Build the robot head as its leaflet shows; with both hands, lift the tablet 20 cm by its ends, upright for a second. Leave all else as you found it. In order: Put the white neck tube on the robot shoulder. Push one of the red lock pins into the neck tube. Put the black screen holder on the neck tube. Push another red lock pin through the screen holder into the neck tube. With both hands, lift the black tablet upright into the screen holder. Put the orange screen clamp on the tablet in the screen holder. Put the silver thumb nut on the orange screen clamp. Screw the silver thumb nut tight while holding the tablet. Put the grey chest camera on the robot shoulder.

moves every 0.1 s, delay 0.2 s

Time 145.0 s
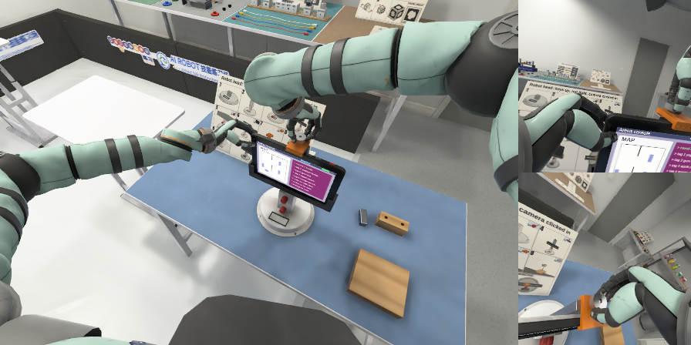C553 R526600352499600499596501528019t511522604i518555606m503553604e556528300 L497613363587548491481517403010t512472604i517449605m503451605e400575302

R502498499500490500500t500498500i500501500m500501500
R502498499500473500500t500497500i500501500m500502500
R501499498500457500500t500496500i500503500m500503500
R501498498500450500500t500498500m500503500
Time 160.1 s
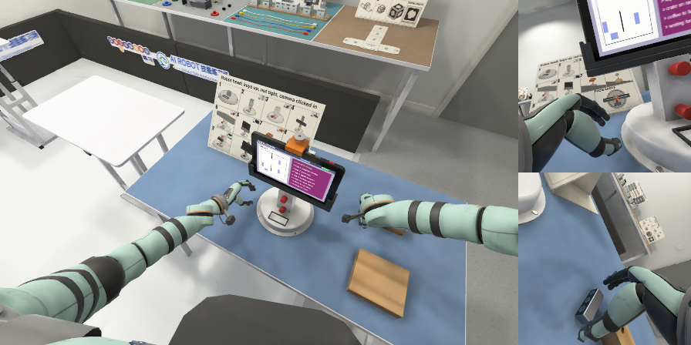C553 R586676341520598495522501598076t513495604i518584606m504583605e606581278 L493674358568571520484541410032t513483604i517438605m503439605e424618275

Rt500513500i500490499m500487500
Rt500506500i500490499m500495500
Rt500501500i500495500m500501500
R500498499t501516499i500492500m500495500
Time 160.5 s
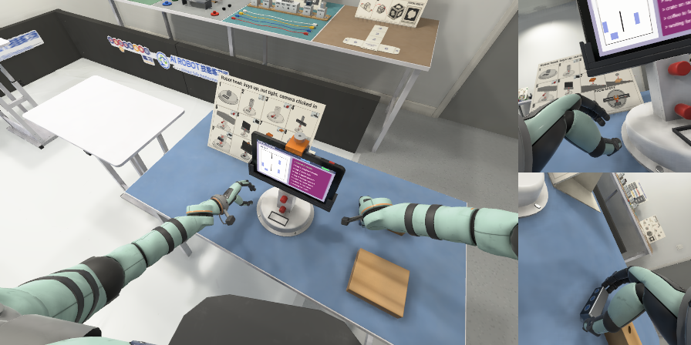C553 R586678341520598495522500598054t513506604i518573605m504572605e605583278 L493674358568571520484541410032t513483604i517438605m503439605e424618275

Rt502533493i499483498m500490498
R500495499t504544486i499474495m500485497
R500481499i499473495
R498467498t503542486i499471494m500483497
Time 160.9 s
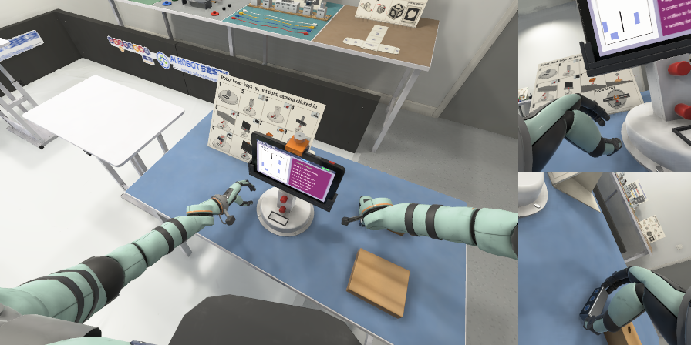C553 R587678341520598495522500598051t513508604i518571605m504572605e605583278 L493674358568571520484541410032t513483604i517438605m503439605e424618275

R491464490500498500500
R483469481500496500500t503539488i500474495m500484497e514481496
R474481470500494500500t502533491i500478496m500487497e509490496
R466491463499493500500t501527494i500482498m501489498
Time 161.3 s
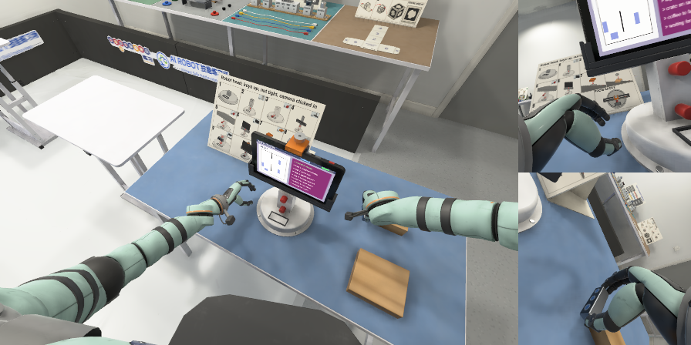C553 R585667339520598496521500598049t513509605i517571605m503572605e611576276 L493674358568571520484541410032t513483604i517438605m503439605e424618275

R464495460499493500500t501522496i499485498m501491498
R463496460500492500500t500520497i500487499m500492499
R463497460500492500500t500518498i500488499e496512498
R463497460499492500500t501522497i500486499m500491499e493513500
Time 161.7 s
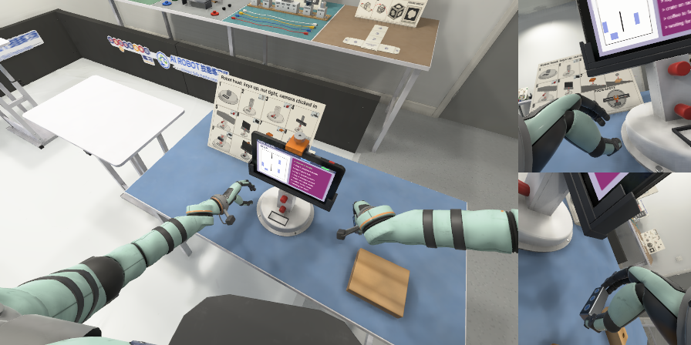C553 R570662322521598498509500600050t513508604i518571605m504572605e614576273 L493674358568571520484541410032t513483604i517438605m503439605e424618275

R462496462499490500500t502531494i499481498m500489498e490516501
R460497466500488500500t503540488i499475495m500485497e487517503
R457497473500484500500t504543486i499473494m500484496e482515508
R454497481499481500500t504543485i500472493m501483496e478510513
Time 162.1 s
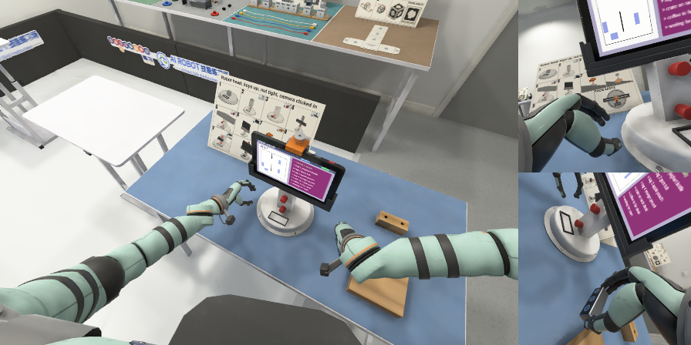C553 R553660305521598501495500600050t512508605i518571605m503571605e610583274 L493674358568571520484541410032t513483604i517438605m503439605e424618275

R457498497499478500500e477500520
R462499513500475500500t503540487i499473494m501484496e478488526
R469500527500475501500t503535490i499477496m500486497e479478528
R475500538499475501500t502529494i499482498m499489498
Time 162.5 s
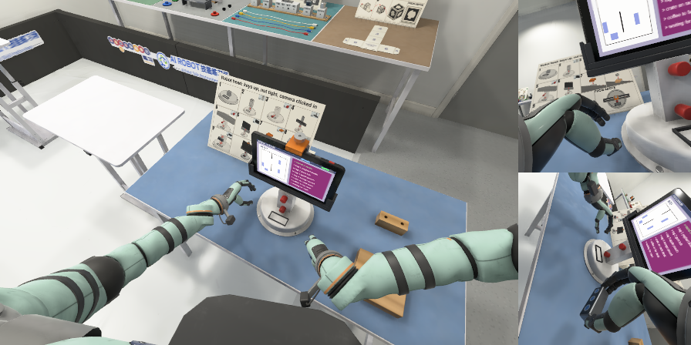C553 R536660300520598506469500595049t513509605i519571605m504571605e602586279 L493674358568571520484541410032t513483604i517438605m503439605e425618275

R479500544499475501500t502524496i500486499m500491499
R481500547500475501500t501520497i499488499m500492499e476471523
R482500549500475501500t501518498i499489499m500492499e470473522
R483502547500476501500t501521497i499487499e467480518
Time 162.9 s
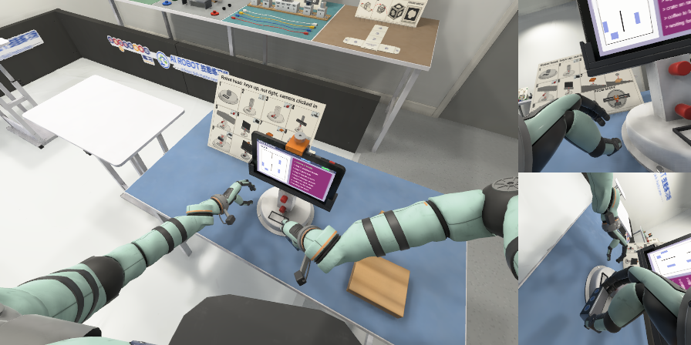C553 R524661315517598513435501576050t512508605i518571605m504571605e593575290 L494674358568571520484541410032t513483604i517438605m503439605e424618275

R488509533501484501500t502530494i500481498m500488498
R494516517501492501500t504541487i500474494m500484496
R499511507t504543486i499472494m500483496
R501503501500499500500t504544485i499472493
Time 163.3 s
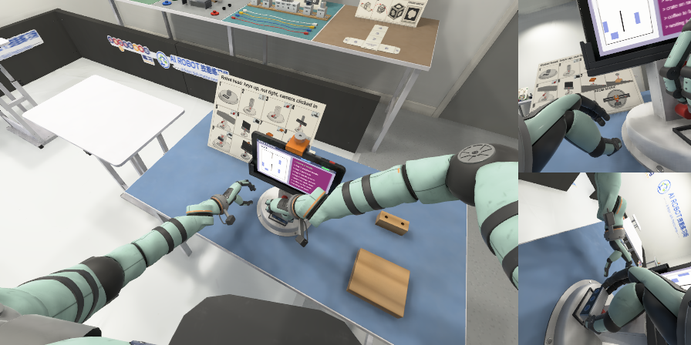C553 R516665334511598518414501551050t513508604i518571605m503571605e580568297 L494674358568571520484541410032t513483604i517438605m503439605e425618275

Rt504543485
Rt504540488i500475495m501485497
Rt503535491i500478496m501487497
Rt502529494i499482498m501489498
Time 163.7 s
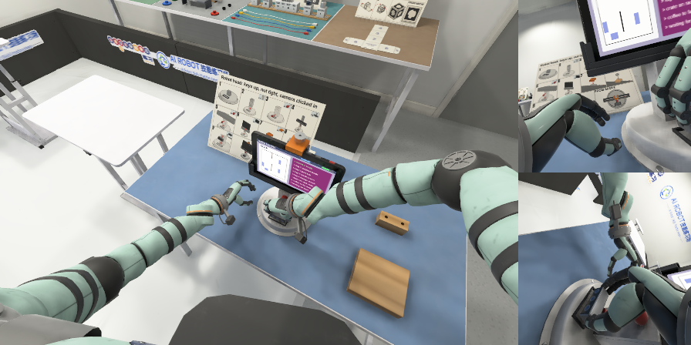C553 R515668336510598518412500548049t513509605i518570605m503571605e577571298 L493674358568571520484541410032t513483604i517438605m503439605e424618275

R501498499t501523496i499486498m500491498
Rt501519497i499489499m500493499
Rt501517498i500490499
Rt501521497i500487499m500492499
Rt502530494i500481498m500488498
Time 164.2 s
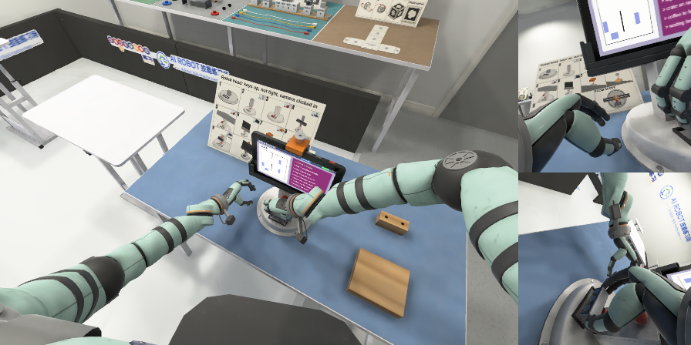C553 R516668336510598518412500548051t513508604i518571605m504571605e577571297 L494674358568571520484541410032t513483604i517438605m503439605e424618275

Rt504542487i499474494m500484496
R500499498503500500500t504544485i499472493m500483496
R500501498508500500500
R500502499508500500500i499473494
R500503499t503540488i499475495m501485497
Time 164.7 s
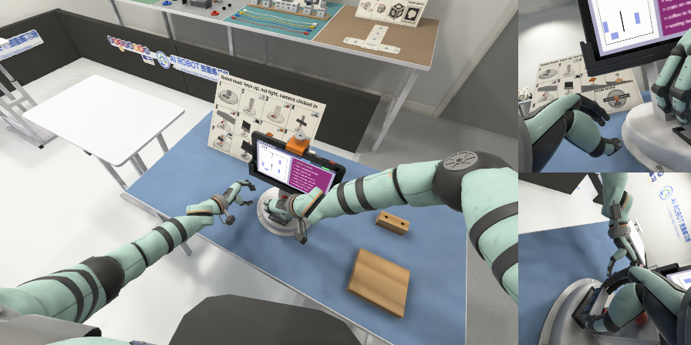C553 R516668336511597520412500548050t513508604i518570605m503571605e578572297 L494674358568571520484541410032t513483604i517438605m503439605e425618275

R500502498t502534491i500479496m501487497
Rt502528494i500483498m501490498
R500500498t501523497i500487499m500491499
R501499496t501519497i500489499m500493499
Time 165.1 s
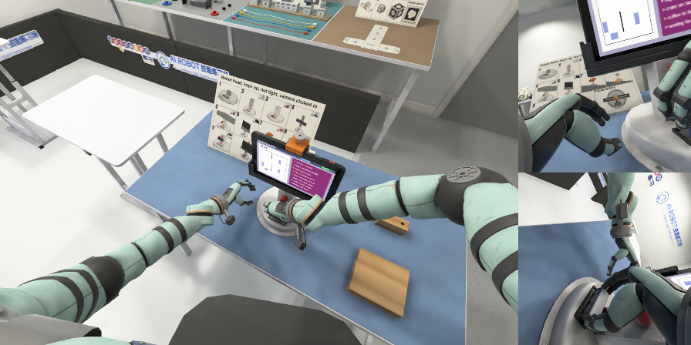C553 R515670336511596527412497548050t513508605i517570605m503571605e580577295 L493674358568571520484541410032t513483604i517438605m503439605e424618275

R501499495t501518498i500489499
R502500497t502522497i500486499m501491499
R502500497498500500500t503531493i500479497m501487498
R501500498497500500500t504542487i499472494m501483496
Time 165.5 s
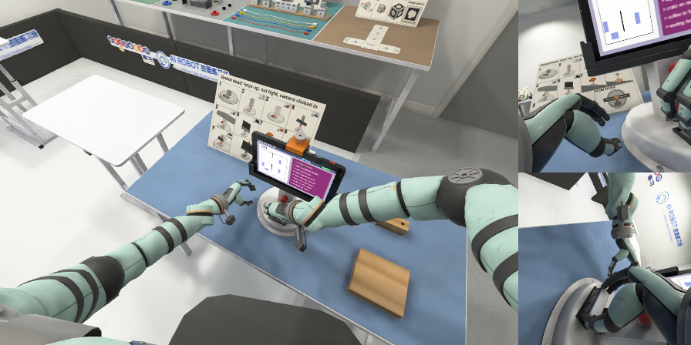C553 R516670335511596527412496548051t512508604i518571605m503572605e581577294 L494674358568571520484541410032t513483604i517438605m503439605e425618275

R500501499496500499500t505542486i499470493m500482496
R500501499496500499500m500482496
R500501500497500500500
Rt505539488i500473495m501483497
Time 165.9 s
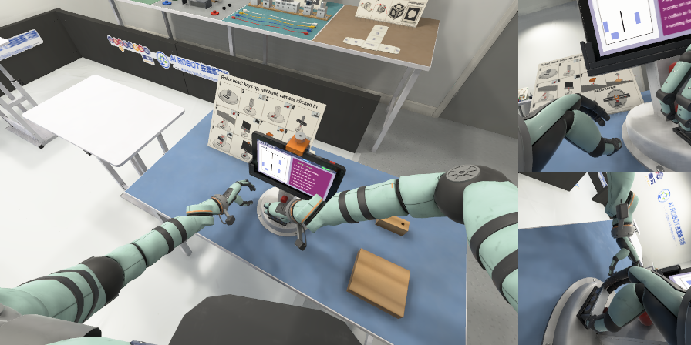C553 R516670335511597523412499548050t511509604i517571605m503572605e580576295 L494674358568571520484541410032t513483604i517438605m503439605e425618275

R501500500t504535490i500477496m501485497
Rt504529494i500481498m501488498
Rt503525495i500484498m501490498
Rt502522497i500486499m500491499
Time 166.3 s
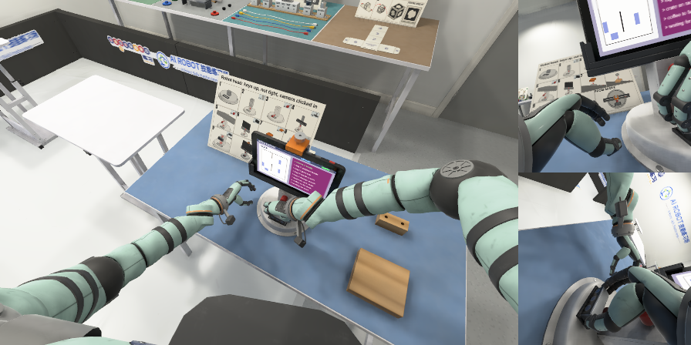C553 R516671336511597521412500548050t512509605i517571605m503572605e578574296 L494673358568571520484541410032t513483604i517438605m503439605e424618275

Rt502520497i500487499
R500502499t502523496i500485498m500490498
R501504499t503531493i500480497m501488497
R501507499t504540488i500474495m501485497
R501509499t504543486i500472495m501484497
R501510499i499472494m500484497
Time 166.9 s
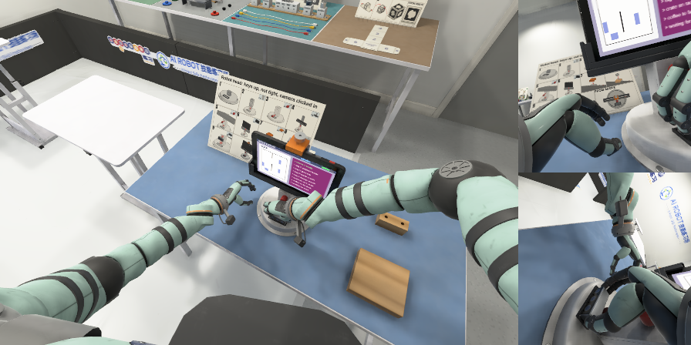C553 R515671336511597521412500548050t512508604i517571605m503571605e578575296 L494673358568571520484541410032t513483604i517438605m503439605e425618275

Ri499473494
Rt504540488i500475495m500485498
Rt504536490i501477496m501487498
Rt504532492i501480497m501488498
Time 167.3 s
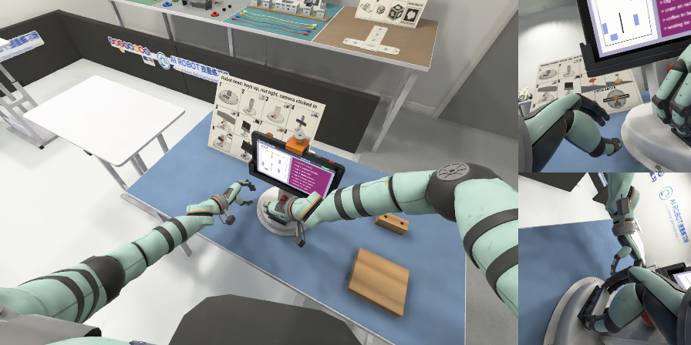C553 R515672337511597521413499548049t511508604i516570605m503571605e577576297 L494673359568571521484541410032t513483604i517438605m503439605e425618276

Rt504529495i500483498m501490499
Rt503526496i500485499m501491499
R502506499t503525496i500486498
R502502499t503524497i500486499
R502498499t504529495i500483498m501490499
